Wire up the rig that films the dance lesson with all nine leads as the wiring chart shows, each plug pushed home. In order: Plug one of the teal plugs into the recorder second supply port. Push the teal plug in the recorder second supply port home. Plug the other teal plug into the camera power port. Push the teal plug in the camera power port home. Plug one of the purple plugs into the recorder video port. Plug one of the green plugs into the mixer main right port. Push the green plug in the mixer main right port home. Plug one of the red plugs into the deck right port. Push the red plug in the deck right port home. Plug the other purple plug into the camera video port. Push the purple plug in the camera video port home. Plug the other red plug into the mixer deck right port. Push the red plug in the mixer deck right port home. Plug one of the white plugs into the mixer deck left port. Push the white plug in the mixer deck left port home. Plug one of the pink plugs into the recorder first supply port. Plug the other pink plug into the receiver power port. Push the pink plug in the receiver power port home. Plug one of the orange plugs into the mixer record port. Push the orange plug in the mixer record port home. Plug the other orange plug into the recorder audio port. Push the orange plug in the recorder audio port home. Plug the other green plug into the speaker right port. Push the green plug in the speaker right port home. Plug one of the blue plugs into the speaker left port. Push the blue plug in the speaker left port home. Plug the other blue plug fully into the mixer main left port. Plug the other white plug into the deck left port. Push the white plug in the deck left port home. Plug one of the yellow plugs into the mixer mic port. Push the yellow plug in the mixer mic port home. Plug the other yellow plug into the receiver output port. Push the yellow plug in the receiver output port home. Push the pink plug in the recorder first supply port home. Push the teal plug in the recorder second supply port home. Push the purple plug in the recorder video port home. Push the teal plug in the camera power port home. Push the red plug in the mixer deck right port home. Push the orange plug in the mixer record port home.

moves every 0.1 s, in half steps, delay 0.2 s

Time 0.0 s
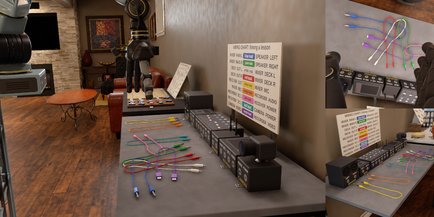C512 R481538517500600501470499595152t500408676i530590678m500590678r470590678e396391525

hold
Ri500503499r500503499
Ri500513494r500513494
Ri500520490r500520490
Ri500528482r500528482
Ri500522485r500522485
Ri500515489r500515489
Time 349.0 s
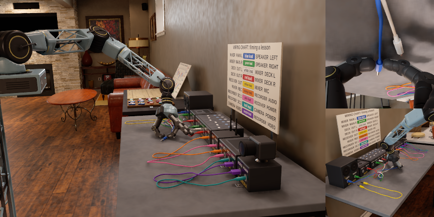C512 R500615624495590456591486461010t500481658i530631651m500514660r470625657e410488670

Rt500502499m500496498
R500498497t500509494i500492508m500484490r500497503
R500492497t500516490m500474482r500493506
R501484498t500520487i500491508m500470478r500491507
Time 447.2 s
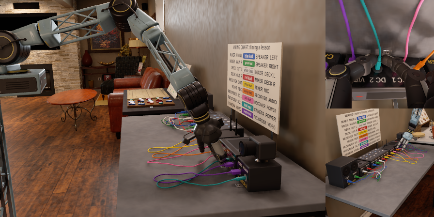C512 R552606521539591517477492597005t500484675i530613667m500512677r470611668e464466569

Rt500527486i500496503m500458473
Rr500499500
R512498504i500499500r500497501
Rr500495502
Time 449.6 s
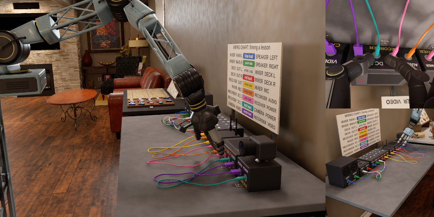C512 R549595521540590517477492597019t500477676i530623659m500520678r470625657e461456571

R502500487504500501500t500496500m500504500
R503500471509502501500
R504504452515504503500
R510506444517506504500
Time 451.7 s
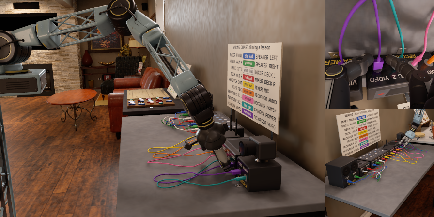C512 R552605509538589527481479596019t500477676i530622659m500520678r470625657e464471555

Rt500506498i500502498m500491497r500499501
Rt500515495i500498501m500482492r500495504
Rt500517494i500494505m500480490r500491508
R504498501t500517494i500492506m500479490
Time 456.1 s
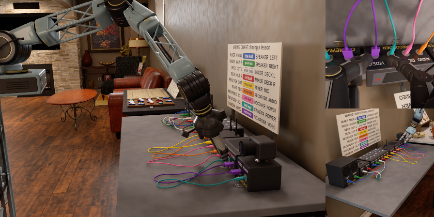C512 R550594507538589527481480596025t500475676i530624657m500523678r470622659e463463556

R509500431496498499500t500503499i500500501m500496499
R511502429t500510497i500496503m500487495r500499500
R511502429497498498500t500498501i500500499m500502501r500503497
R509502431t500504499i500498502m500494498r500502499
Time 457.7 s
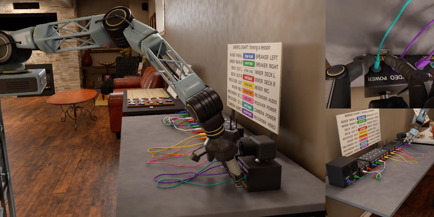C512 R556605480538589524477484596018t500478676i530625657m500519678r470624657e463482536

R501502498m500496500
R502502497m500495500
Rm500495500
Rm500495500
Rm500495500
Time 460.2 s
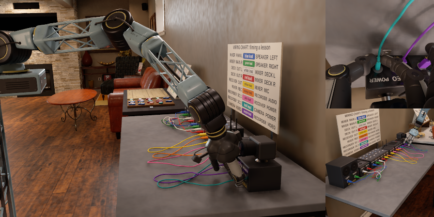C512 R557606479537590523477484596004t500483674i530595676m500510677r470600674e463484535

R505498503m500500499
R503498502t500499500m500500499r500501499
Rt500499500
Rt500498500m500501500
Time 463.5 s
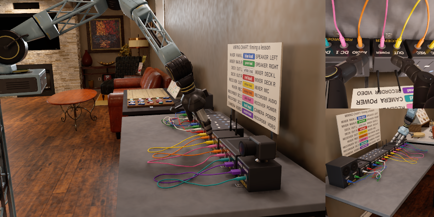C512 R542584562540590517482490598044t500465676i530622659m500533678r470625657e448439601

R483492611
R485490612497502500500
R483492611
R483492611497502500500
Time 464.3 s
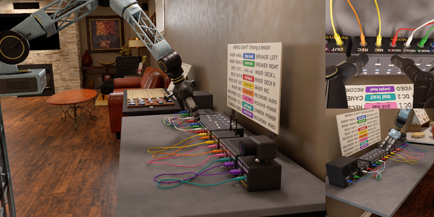C512 R535580609541590513485493599044t500465676i530622659m500533678r470625657e431433628

R485492597
R489492585497502500500
R492492567
R492494553
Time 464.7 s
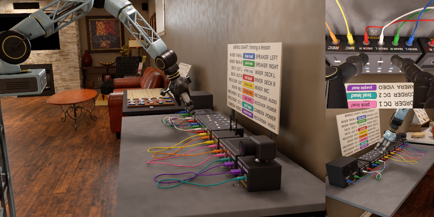C512 R531578630541590511487494599044t500465676i530622659m500533678r470625657e422435640

R496496527
hold
R500500500
hold
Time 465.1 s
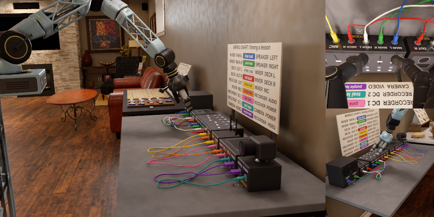C512 R530577639541591510487495599044t500465676i530622659m500533678r470625657e418436645

R501502498t500502500i500502498m500498500
R503512485503498500500t500505500m500495500
R508522471507496500500t500509500m500491500
R513532453509494501500t500511500i500503497m500489500
R517540444510492502500t500503499m500495499r500499501
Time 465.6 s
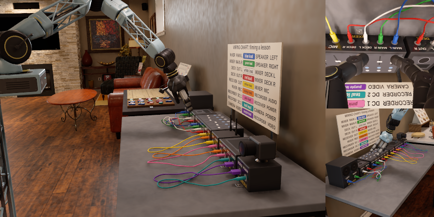C512 R530579638541590511486494599039t500468676i530621660m500530678r470625657e422436641

R517546441510492502500t500513496i500501499m500481493r500495504
R519546442513492502500t500502500i500504496m500498500r500500499
R517544444513492502500t500501500i500504496m500498500r500501499
R516544445510494502500t500510497i500502498m500487496r500498502
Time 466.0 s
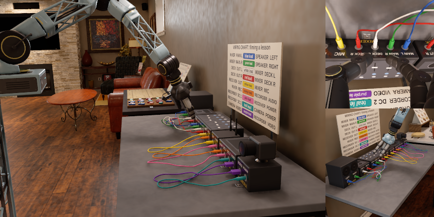C512 R534588627539590520481487597015t500478674i530620661m500516675r470622659e434439628

R514544463509496501500t500499501i500504496m500502502r500502499
R511542481t500501500m500499500r500500501
R507538493502498501500t500496503i500503497m500510504r500502498
R504534498
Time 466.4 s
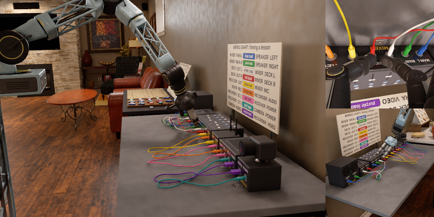C512 R537597618537589528478480595007t500481674i530619662m500512676r470624658e443446620

R506528499
R503522500i500503497
R500516500
R500510500
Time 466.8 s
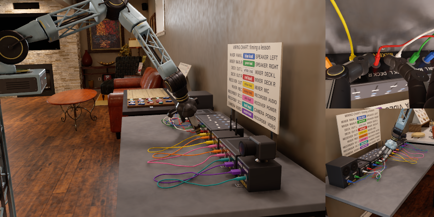C512 R539604617536589528477479595018t500478676i530617663m500519678r470624657e446452620

hold
R500502500i500506495
Rt500500499
hold
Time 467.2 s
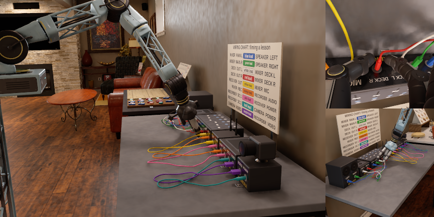C512 R539606617536589528477479595018t500478676i530615665m500519678r470625657e446453620

Rt500503500i500508493m500498500
R503500500t500505500m500495500
hold
Rt500505500m500495500
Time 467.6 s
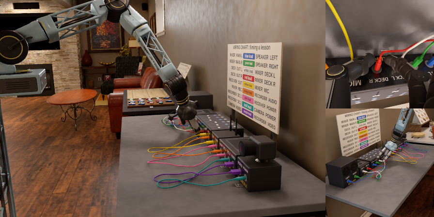C512 R539606617536589528477479595016t500479676i530620661m500519678r470625657e446453620

R500498500t500501500i500502498m500495500
R500498500t500499500m500495500
Rt500506497i500501499m500491496r500499501
Rt500518492i500499501m500475487r500494505
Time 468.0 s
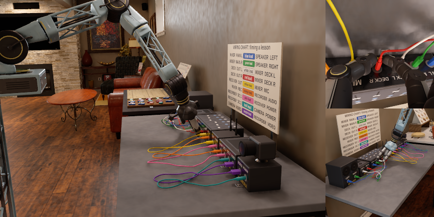C512 R539606617536589528477479595008t500483676i530623659m500514679r470625657e447453620

Rt500529485i500495504m500462475r500493506
R506500499t500530484i500492506m500459473r500492506
R509498501i500491507m500459473r500492506
R512498501i500492506r500492506
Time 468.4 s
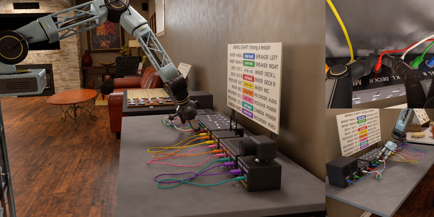C512 R539606617536589528477479595003t500485675i530619662m500511677r470619661e447453620

R514498500i500492505r500492505
R514498500i500494504r500492505
Ri500495503r500492505
R513496502i500494503r500492505
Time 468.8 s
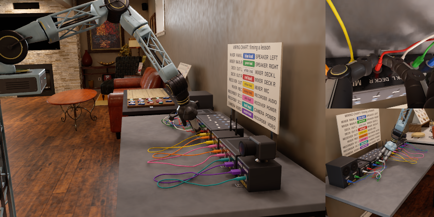C512 R539606617536589528477479595002t500486674i530608670m500512677r470610668e447454619

R513494502i500495503r500492505
Ri500496502r500492504
R514496500i500496502
hold
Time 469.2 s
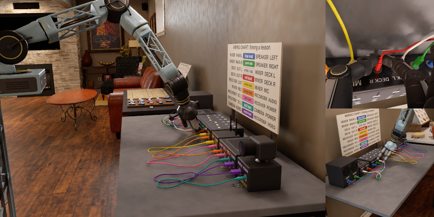C512 R539606617536589528477479595003t500486674i530602673m500512677r470600674e447454619

Ri500497501r500497501
Ri500497501
hold
R513496502t500521490i500498501m500467482
R512496501t500507497i500501500m500488495r500501500
R509496501t500499500m500499500e498504506
R506496502m500499500
R502498501t500499500m500499500
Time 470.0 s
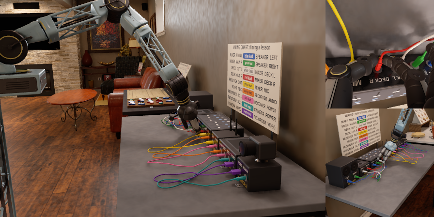C512 R539606617536589528477479595004t500485674i530597675m500513678r470595676e447454620

Rm500500499
Rt500498500m500502499
Rt500497499m500502498
R497496500t500497499m500502499
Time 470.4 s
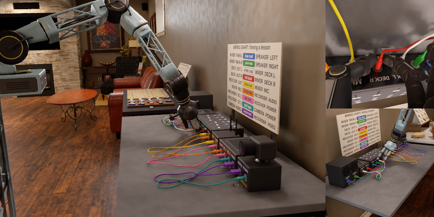C512 R540606617536589528477479595008t500483675i530598675m500515678r470596676e446454620

R496482499t500497499
R493464500
R488448499t500499501i500508496m500502501r500508496
R484444499i500515491r500517491
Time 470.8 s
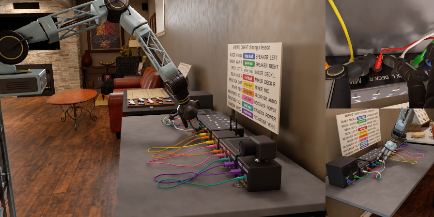C512 R539603617536589528477479595013t500480674i530598675m500517677r470596676e445450620

R487464498500500500500i500516490m500502501r500522486
R496486499t500500501i500514491r500519487
R500500500t500499501i500513490
Ri500510492m500501500r500508494
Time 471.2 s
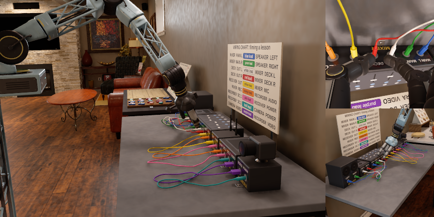C512 R536594617537589528477479595016t500479675i530612667m500518678r470613666e442444620

R500500497i500507494
R504500481r500502498
R506500460502500501500r500503497
R508500440
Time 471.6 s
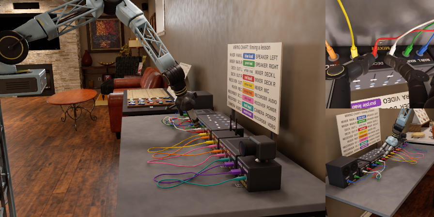C512 R537594617537589528477479595018t500478676i530624658m500519678r470622659e442444620

R509500428503500500500
R510502424504500501500
R510502424504500501500
R509512438
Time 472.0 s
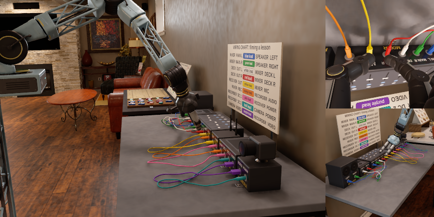C512 R538595604537588529477478595018t500478676i530624657m500519678r470622659e447444611

R509526460
R508536481
R507536493
R506528499
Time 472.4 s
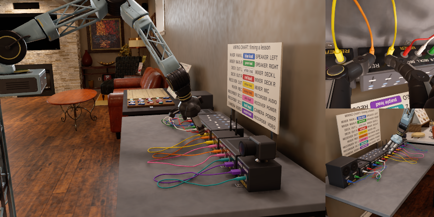C512 R541598593536588531477476594018t500478676i530624657m500519678r470622659e451449605

R502522501500500500500
R500516500
R500512500
R500508500
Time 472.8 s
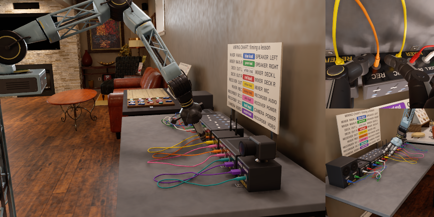C512 R542604592536588531477476594018t500478676i530624657m500519678r470622659e453453605

hold
hold
hold
R501498498t500503500m500497500r500503497
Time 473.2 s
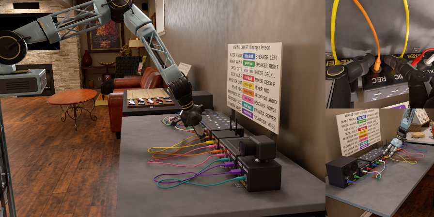C512 R542605592536588531477476594018t500478676i530624657m500519678r470622659e453454605

R502500497t500505500m500495500
R502500497
Rt500505500m500495500r500503497
Rt500505500m500495500
Rt500499500m500495500
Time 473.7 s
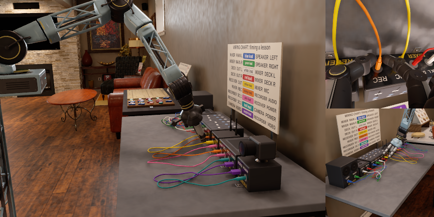C512 R542606592536588531477476594009t500482676i530624657m500515678r470621660e454454604

Rt500509496i500497502m500487494r500502498
Rt500518491i500494505m500473485r500499501
R504500501t500528486i500493506m500462476r500495504
R509498501i500492506r500493506
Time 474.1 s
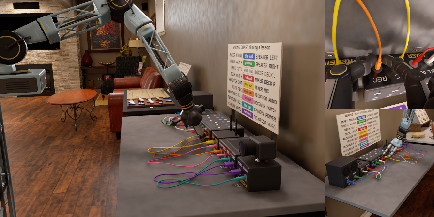C512 R542606592536588531477476594004t500484675i530622659m500512677r470620661e454454604

R513498499t500527485i500492506m500461475r500492506
R514498500t500528485i500492506m500459474r500493505
R516498501i500492505r500495504
Ri500492505
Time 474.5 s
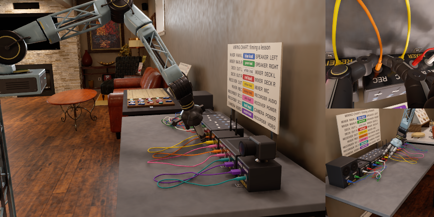C512 R542606592535588531477476594002t500486675i530613667m500512677r470610669e454455604

Ri500492505
R514496500i500492505
Ri500492504r500499500
hold
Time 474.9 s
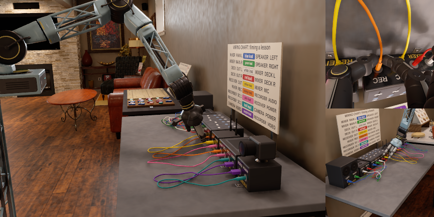C512 R542606592535588531477476594002t500486675i530603673m500512677r470608670e454455604

Rr500497501
Ri500497501r500494503
Ri500497501r500493504
Rr500493504
Ri500499500
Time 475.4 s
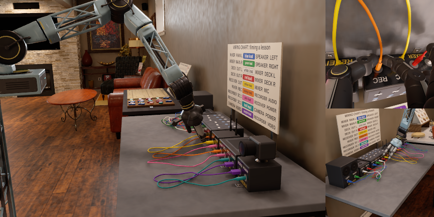C512 R542606592535588531477476594002t500486675i530596676m500512677r470604672e454455604

R512496501t500520490i500508496m500469482r500504498
R509496501t500505498i500517491m500490495r500515491
R506496502t500494501i500523486m500506501r500520486
R504498501t500492501m500508501r500516489
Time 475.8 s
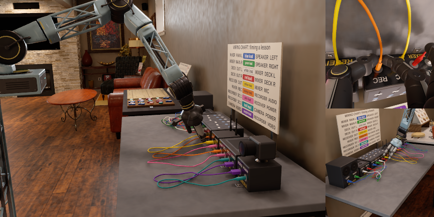C512 R542606592535588531477476594003t500486675i530598674m500512677r470601674e454455604

R503498500t500492501i500514490m500508501r500513489
Rt500494501i500509493r500508493
Rt500498500i500506495m500501500
R499496502r500503498
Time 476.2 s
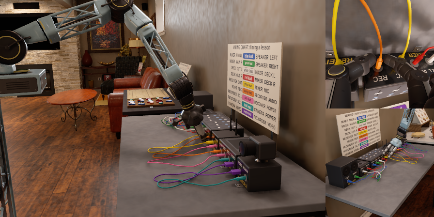C512 R543605592536588531477476594018t500478676i530621660m500520678r470621660e454454604

R497482500t500501500
R493464500m500499500
R487448498
R484444499
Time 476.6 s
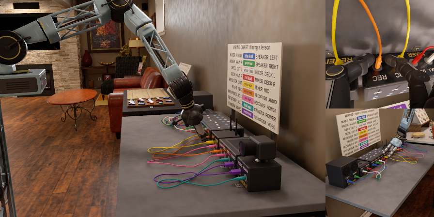C512 R542603592536588531477476594019t500478676i530624657m500520678r470626656e452451605

R487464501
hold
hold
hold
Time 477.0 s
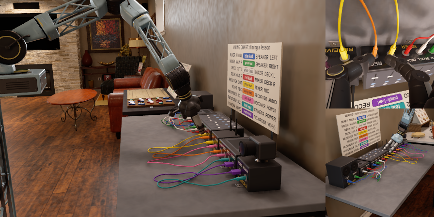C512 R539594592536588531477476594018t500478676i530625657m500520678r470625657e449445605

R485486497498502499500t500498500m500502500
R466472496496504499500t500495500m500505500e475466519
R450456494494504498500t500491500m500509500
R441450493491504499500t500489500m500511500
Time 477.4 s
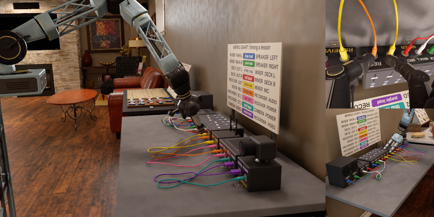C512 R538593592537588530478477595020t500477676i530625657m500521678r470625657e447441607

R437448492488506499500t500488500m500512500
R434448493488506499500t500488500m500512500
R434448493488506499500t500488500m500512500
R437448492490506500500t500488500m500511500
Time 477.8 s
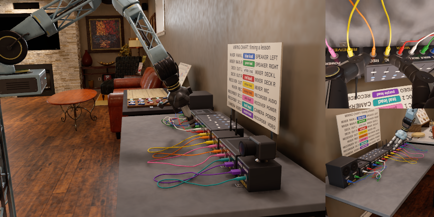C512 R525582590539589523481484597043t500466676i530625657m500533678r470625657e436427611

R437450492490506500500
R438450491490504500500
R446458494491504499500
R459466496493504500500e457464509
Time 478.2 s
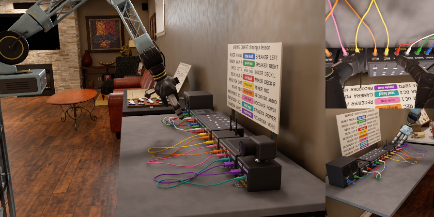C512 R512571588541590515485491598067t500454676i530625657m500544678r470625657e424414613

R477482498
hold
hold
hold
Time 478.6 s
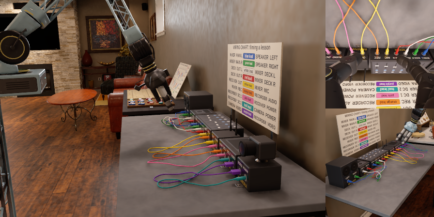C512 R504565587542590510487495599069t500453676i530625657m500545678r470625657e418409614

hold
hold
hold
hold
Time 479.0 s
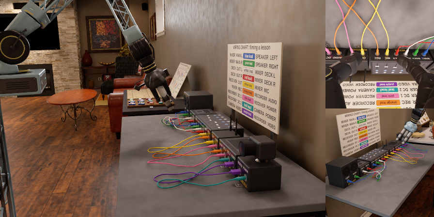C512 R505566587541590510487495599069t500453676i530625657m500545678r470625657e418409614

hold
hold
hold
hold
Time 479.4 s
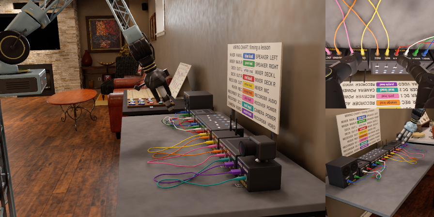C512 R505566587541590510487495599069t500453676i530625657m500545678r470625657e418409614

hold
hold
hold
hold
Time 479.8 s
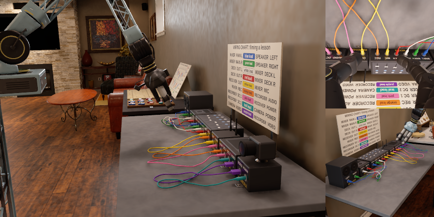C512 R505566587541590510487495599069t500453676i530625657m500545678r470625657e418409614

done
